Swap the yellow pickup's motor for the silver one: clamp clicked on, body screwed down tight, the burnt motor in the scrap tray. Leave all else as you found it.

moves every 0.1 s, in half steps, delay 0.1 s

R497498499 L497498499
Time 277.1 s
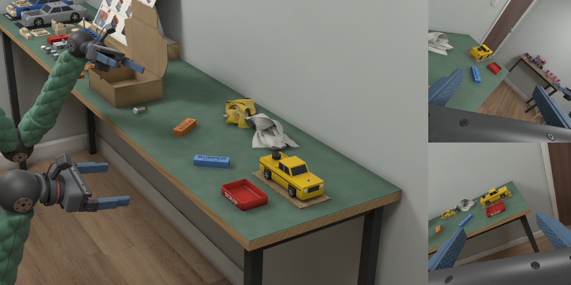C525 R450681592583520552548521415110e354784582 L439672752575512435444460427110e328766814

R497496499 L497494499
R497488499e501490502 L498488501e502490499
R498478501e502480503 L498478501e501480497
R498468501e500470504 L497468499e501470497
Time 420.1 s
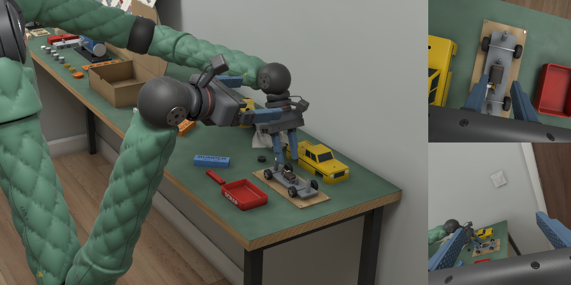C525 R523619563577520561557521421110e429721542 L551710676518593468414499449036e443653774

hold
hold
L497508499
L499520498
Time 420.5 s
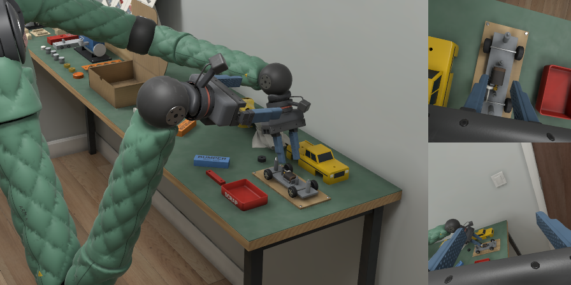C525 R523619563577520561557521421110e429721542 L552710676518593468414500449036e444653773

L501530497
L502532496
L501528497
L501520497
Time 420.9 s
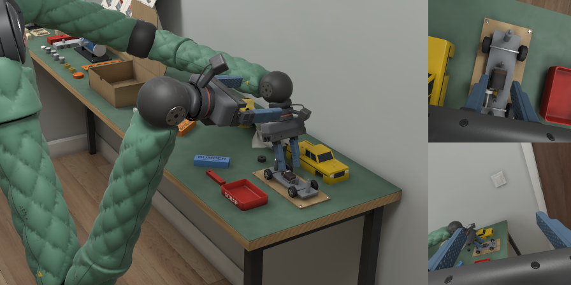C525 R523619563577520561557521421110e429721542 L552717675518593468414499449036e444656771

L499512498
L497508499
L498502501
L498500501
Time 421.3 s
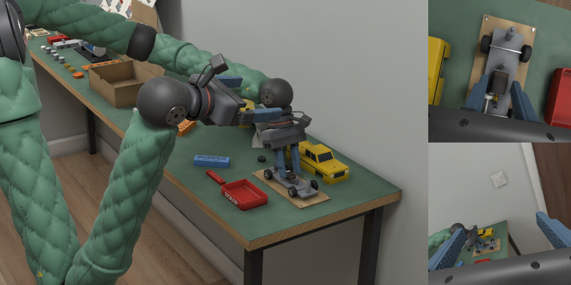C525 R523619563577520561557521421110e429721542 L553721674518593468414500449036e444657770

hold
L497498499500500500484
hold
hold
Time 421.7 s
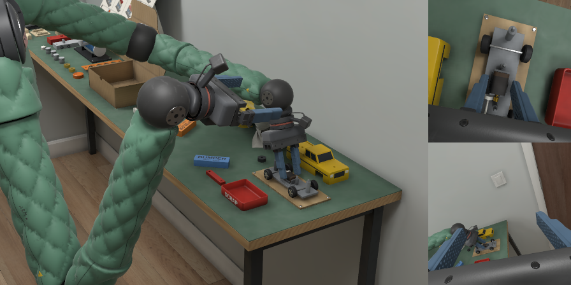C525 R523619563577520561557521421110e429721542 L553721674518593468414500449036e444657770

L497496502
hold
hold
hold
L498490501
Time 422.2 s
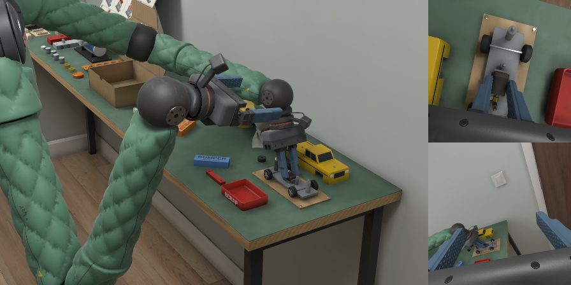C525 R523619563577520561557521421110e429721542 L553721674518593468414500449023e444657770

L498480501
L496462500
L489448497
L478446490
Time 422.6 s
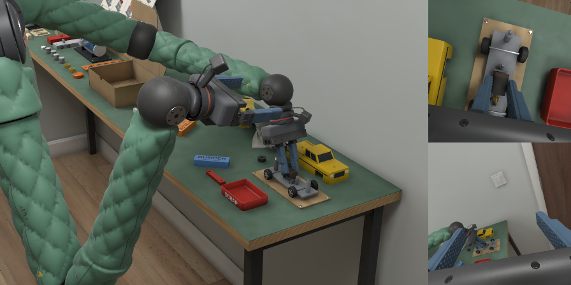C525 R523619563577520561557521421110e429721542 L552716674518593469414500449023e444656771

L460456479e499486510
L438480469e492498510
L424500461
L415514454
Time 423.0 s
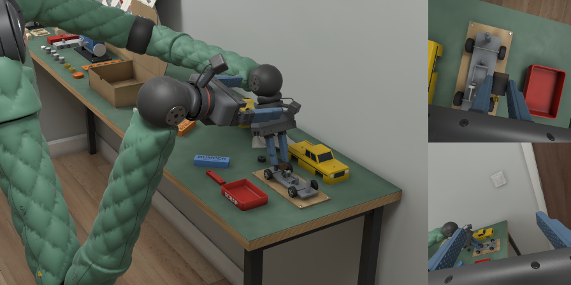C525 R523619563577520561557521421110e428721542 L543709669518593469414500449023e443653774

L418516455
L427516462
L437516467
L456514477
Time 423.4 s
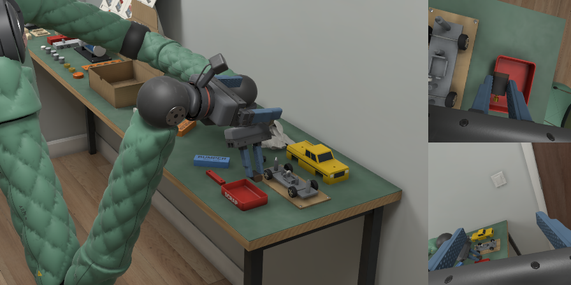C525 R523619563577520561557521421110e428721542 L527713659518593469414500449023e438658775

L473508486
L487502494
hold
hold
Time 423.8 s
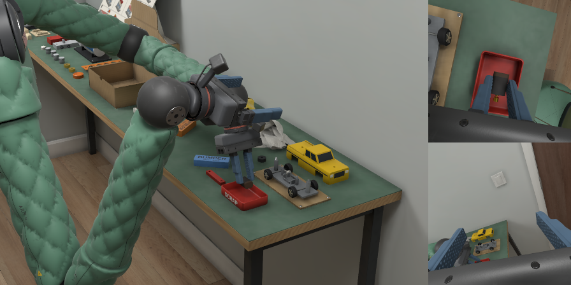C525 R523619563577520561557521421110e429721542 L522716656518593469414500449023e437660775

L497508502
L497520502
L497532502
L498536501501500497500
L498528501
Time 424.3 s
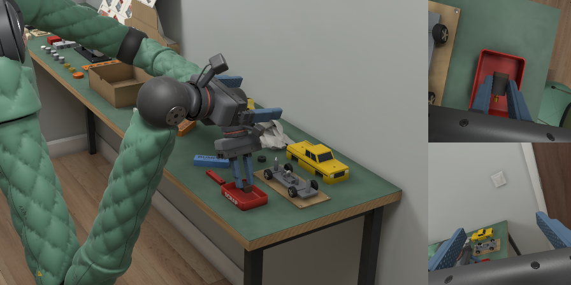C525 R523619563577520561557521421110e429721542 L522720657518593468414499449023e436662774

L497518499
hold
L497502502500500500511
hold
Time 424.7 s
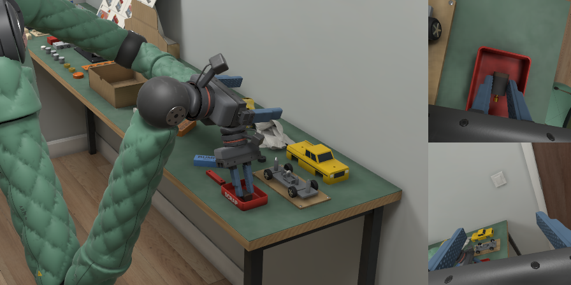C525 R523619563577520561557521421110e428721542 L522725656519593469414500449023e435664773

hold
hold
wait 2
L498490501
L497480502
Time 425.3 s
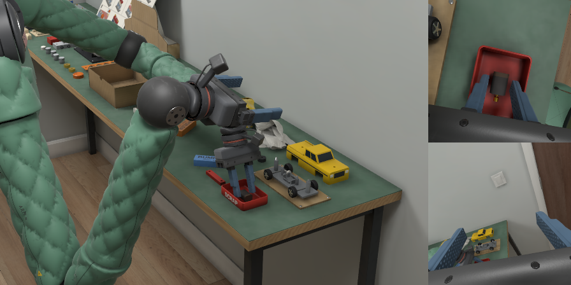C525 R523619563577520561557521421110e428721542 L522725656519593469414500449034e435664774

L492466507500502500500
L488454516501504502500
L478452534503510501500
L467460554503518501500
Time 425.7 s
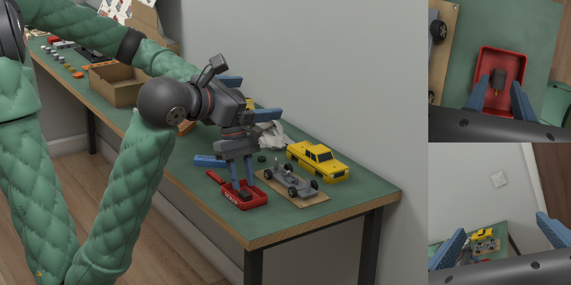C525 R523619563577520561557521421110e429721542 L521719658518593469413500450034e435661776

L453474574504524502500
L446484587506528503503
L442490594506530503500
L442492594506530503500e447460561
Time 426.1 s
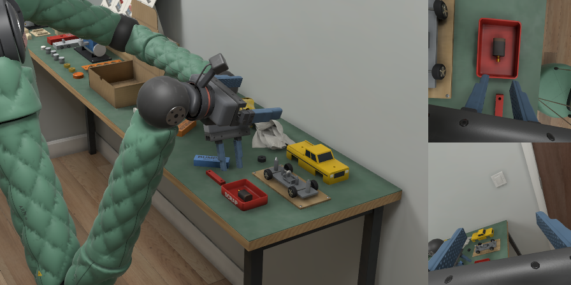C525 R523619563577520561557521421110e429721542 L512713672512595470406501465034e427654788

L442494594508530502500e446458559
L444492591507528500500e445462553
L446492590505528501500e440466549
L443494593508530502500e439464547
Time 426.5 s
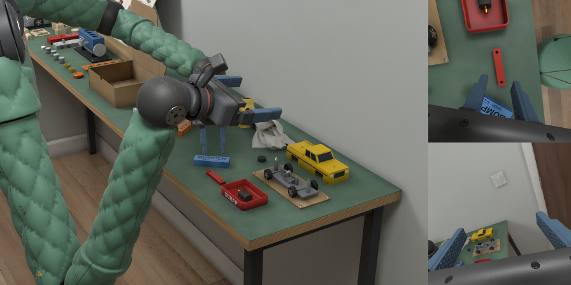C525 R523619563577520561557521421110e429721542 L500712692505596473401501487037e414645801

L442494594507530500500e437462543
L443492596507530500500
L445490597507530500500
L445492592507530500500
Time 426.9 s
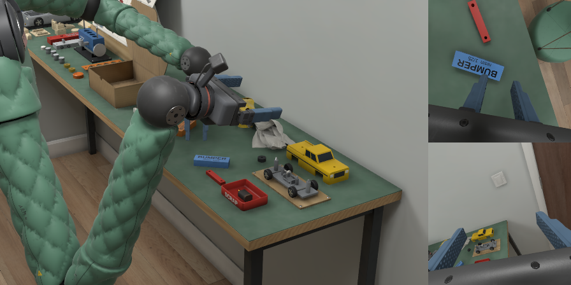C525 R523619563577520561557521421110e429721542 L487711713499597477400501509037e398636811

L445494592509530499500
L446494590508528498500
L447492591506528499500
L445492592506528499500
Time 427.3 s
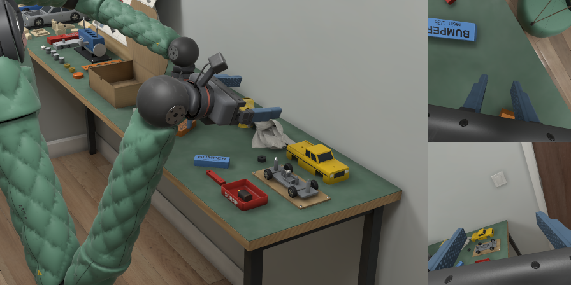C525 R523619563577520561557521421110e429721542 L476710732496598483405501531037e382629819

L446492590508530498500e429462521
L444492595508530498500e425460518
L448490593507530496500e426464513
L448492590507530496500e427466510
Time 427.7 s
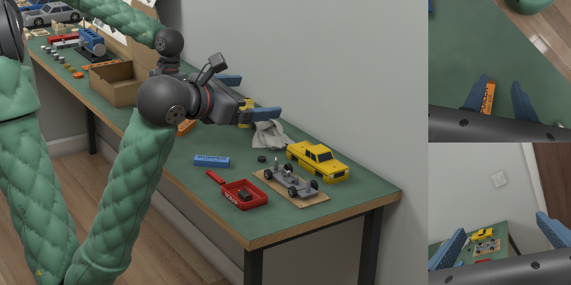C525 R523619563577520561557521421110e429721542 L464709753494599489414501551037e364620823

L449492588507528496500
L447490589505528497500
L447490591505530497500
L447492591506530494500
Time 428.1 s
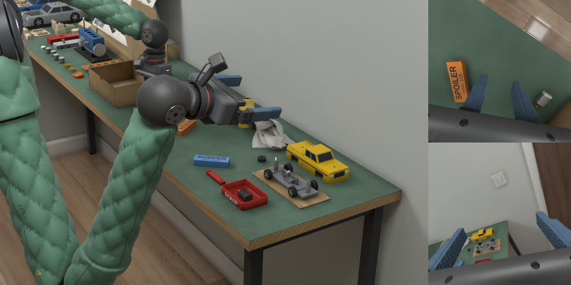C525 R523619563577520561557521421110e429721542 L452707773496600494427501568037e345612825

L448494590506528494500
L452498581504526495500
L462512566504522495500
L471526549503516498500
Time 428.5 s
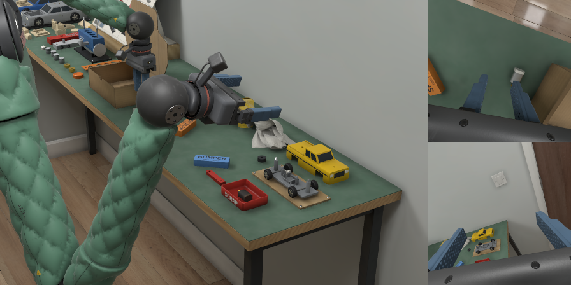C525 R522619563577520561557521421110e429721542 L442707792499600498443501582037e329605824

L484538528502510499500
L493540511
L497528502502502499500
L499512498
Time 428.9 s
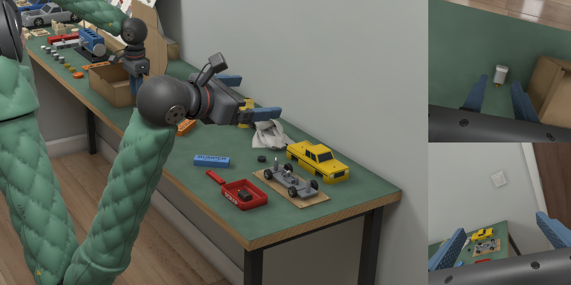C525 R523619563577520561557521421110e429721542 L437715800500600499450501587037e326605823

L498502497
hold
hold
L498498497
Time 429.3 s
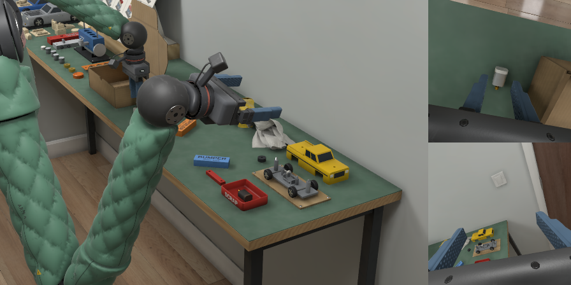C525 R523619563577520561557521421110e429721542 L437717800500600500451500587037e326605823

hold
hold
L500496496
hold
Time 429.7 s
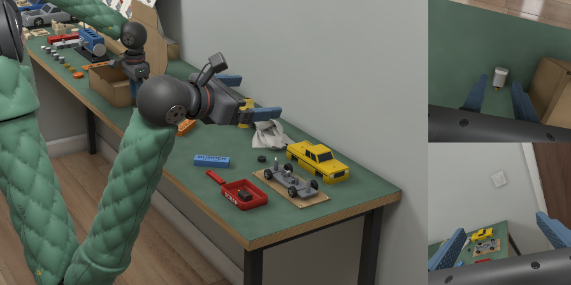C525 R523619563577520561557521421110e429721542 L437717800500600500451500587037e327606823

L500496496
hold
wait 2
L501508502
L505520504500502500500
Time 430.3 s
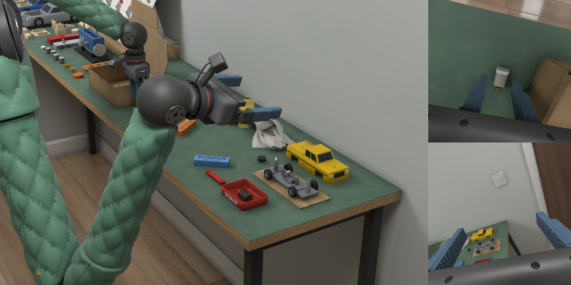C525 R523619563577520561557521421110e429721542 L438717799500600500451500587037e327606823

L506520506
L506514506500502500500
L501512502
L499516498
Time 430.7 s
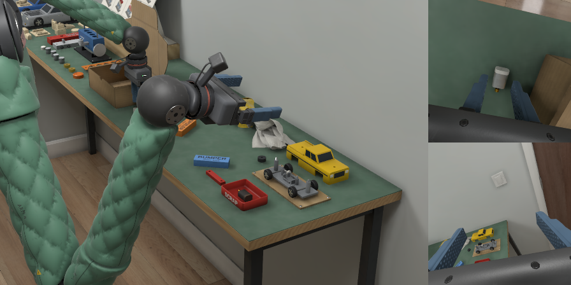C525 R523619563577520561557521421110e429721542 L439721801500600500452500588037e329608823

L499518498
L499516498
L499512498
L499508498
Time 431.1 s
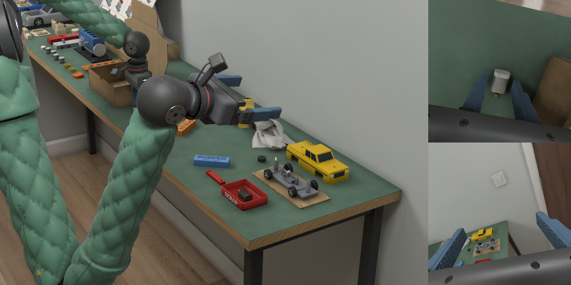C525 R523619563577520561557521421110e429721542 L439726801500600500452500588037e331609823

hold
L498500497
L498498497502500499463
hold
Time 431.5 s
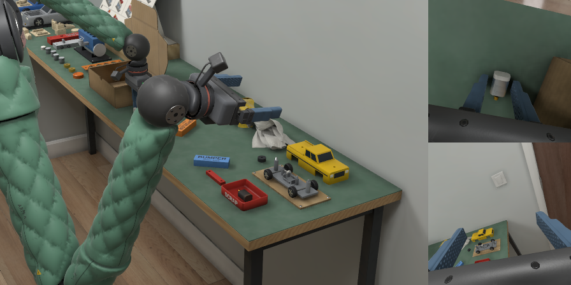C525 R523619563577520561557521421110e429721542 L439727801500600500452500588037e331610824

L499496498500500500500
hold
hold
hold
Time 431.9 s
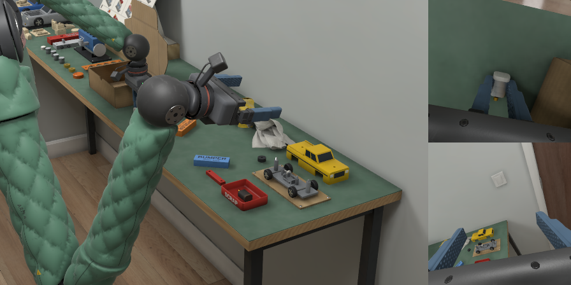C525 R523619563577520561557521421110e429721542 L439727801500600500452500588023e331610824

L501488497
L502480496
L507470489500496500500
L516466477500492500500e518496503
L533464458502486499500
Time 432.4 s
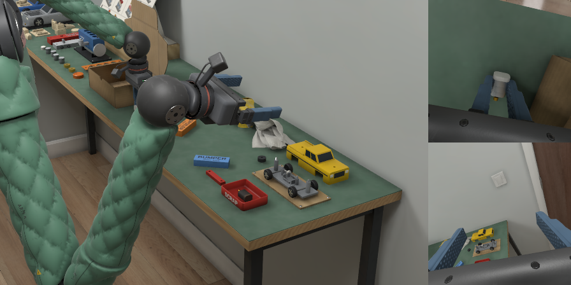C525 R523619563577520561557521421110e429721542 L440724800500600500451500587023e331609824

L553466439502480499500
L562476427502474499500
L567482421501472497500
L568484418501472497500
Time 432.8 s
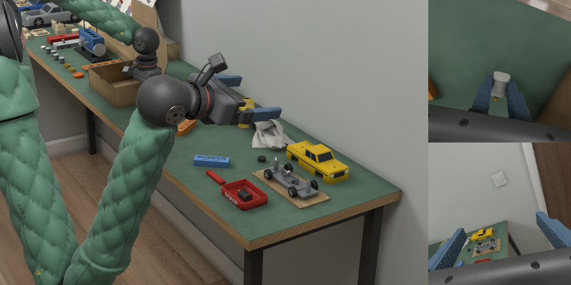C525 R523619563577520561557521421110e429721542 L450718789501600501439500579023e340612824

L566484420501472497500
L566484420501472497500
L566486420502472499500e598532489
L566486422502472499500
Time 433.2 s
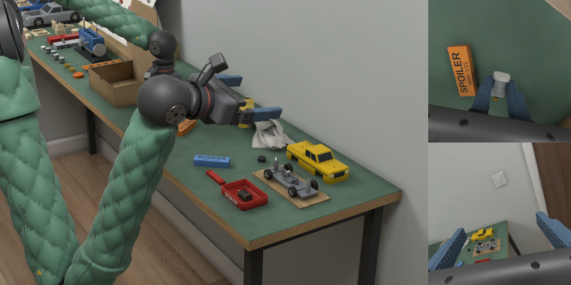C525 R523619563577520561557521421110e429721542 L465716772502600502424500565023e357619824

L569486420502472499500
L568488418502472499500
L571486415503472498500
L569486416503472498500
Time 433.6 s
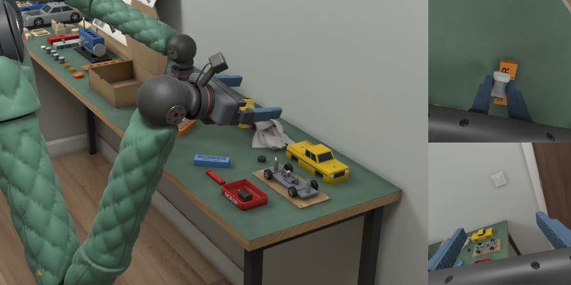C525 R523619563577520561557521421110e429721542 L480714755502600503412500547023e377626820

L566486420501472497500e602528461
L568486418501472497500
L567488421502472499500
L566488420502472499500
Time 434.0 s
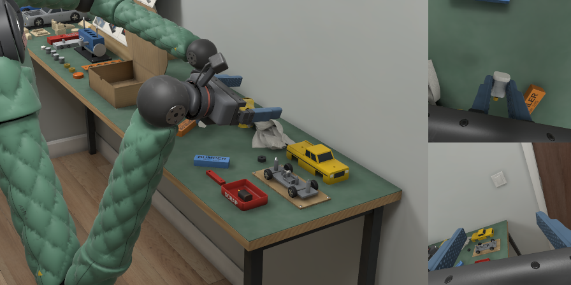C525 R523619563577520561557521421110e429721542 L496711738502600505404500527023e398632813

L566488422503472498500
L566488420503472498500
L568486418502472499500
L568486418502472499500
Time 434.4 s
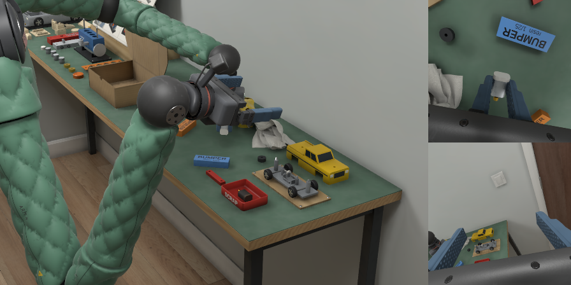C525 R523619563577520561557521421110e429721542 L511710721501600508400500506023e418638802

L567488421502472499500
L566488422502472499500
L565488421502472499500
L565490421502472499500
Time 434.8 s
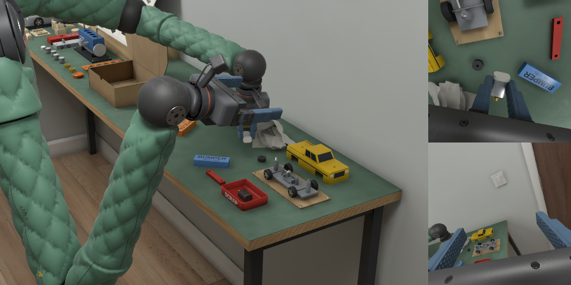C525 R523619563577520561557521421110e429721542 L526707704499600509401500485023e436642787

L564494423502472499500
L564496423502472499500
L562502427503472501500
L557512434502476499500
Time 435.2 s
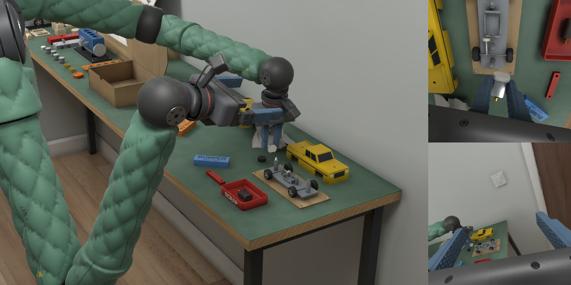C525 R523619563577520561557521421110e429721542 L541707687496599510407500464023e452644769

L547522445502480499500
L531530461500486500500
L516530479499492498500
L503524494
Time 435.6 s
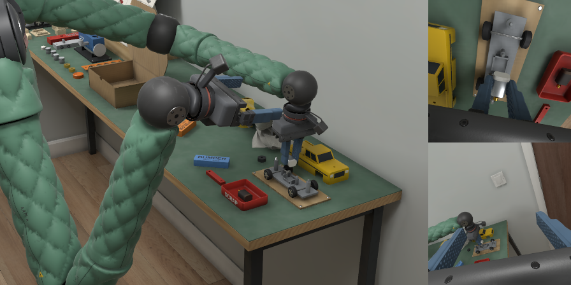C525 R523619563577520561557521421110e429721542 L552711675493599511413500450023e461646754

L498516501
L497506502
L498500501
hold
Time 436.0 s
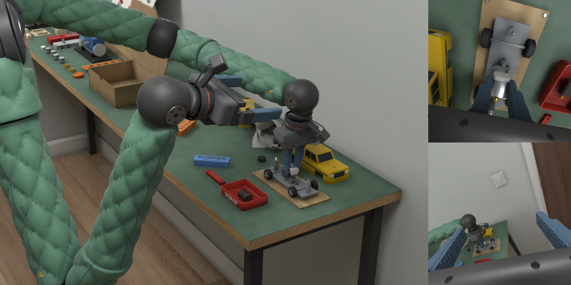C525 R523619563577520561557521421110e429721542 L553716674494599510414500449023e461649752

hold
hold
hold
L497496502
L496496505
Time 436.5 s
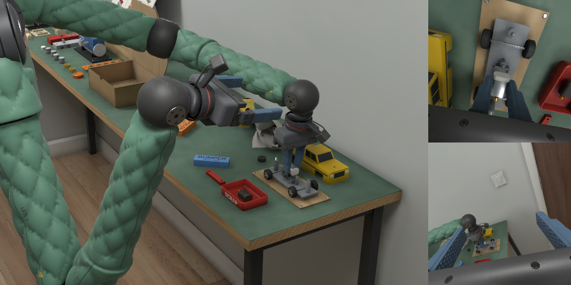C525 R523619563577520561557521421110e429721542 L553716674494599510414500449023e462648752

L496496505
hold
hold
hold
L498502501501500502500
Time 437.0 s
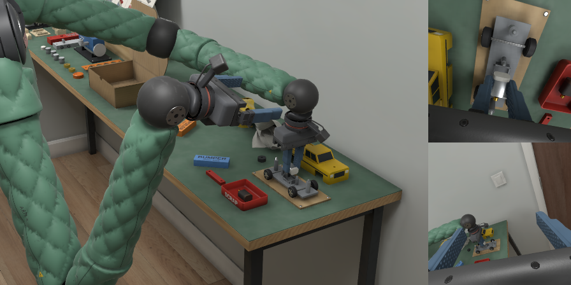C525 R523619563577520561557521421110e429721542 L553716674494599510414500449023e461648753

L498506501
L498508501
L497508502502500499500
L497506502
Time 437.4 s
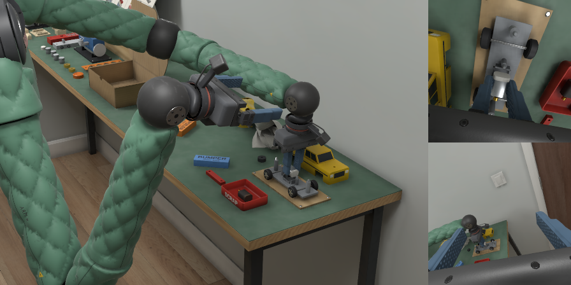C525 R523619563577520561557521421110e429721542 L553718674493599511414500449023e462649752

L497502499
L499500498
hold
L498498501
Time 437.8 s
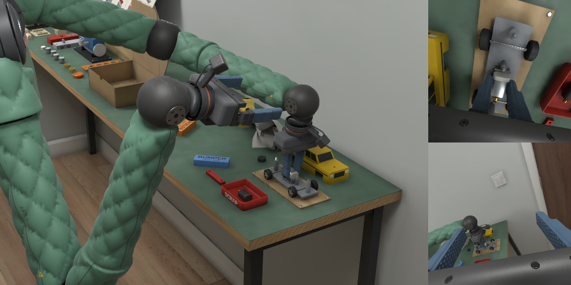C525 R523619563577520561557521421110e429721542 L553719674494599511414500449023e462649751

L498498501
L498502501496500498500
L497504499494500497500
L497506502490500494500
L497506502489500493500
